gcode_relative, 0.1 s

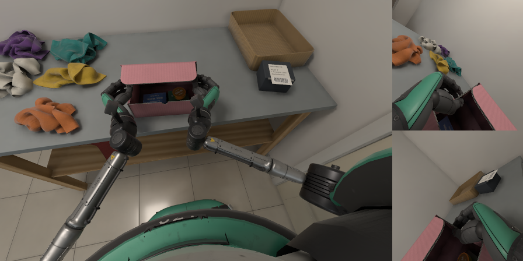R 528 -112 909, 96 26 -8, 27 -96 1, 0, tips 15 39 124, 20 52 124, 4 54 127, -12 52 122, -28 49 109. L 548 117 906, 88 -46 -10, -46 -89 -1, 4, tips 15 -37 124, 22 -56 126, 4 -56 126, -12 -54 121, -26 -51 109. Base. Camera 120 -15 1284, 49 -12 -86, -20 -98 2

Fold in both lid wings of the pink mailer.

T2 G91 G1 X0.0 Y0.0 Z0.0 A0.0 B0.0 C0.0 S11.7
T2 M100 (thumb) 0.0 3.1 -1.0
T2 M100 (index) 0.0 -5.6 -0.9
T2 M100 (middle) 0.0 -5.5 -0.9
T2 M100 (ring) 0.0 -4.8 0.0
T2 M100 (little) -1.1 -8.4 0.8
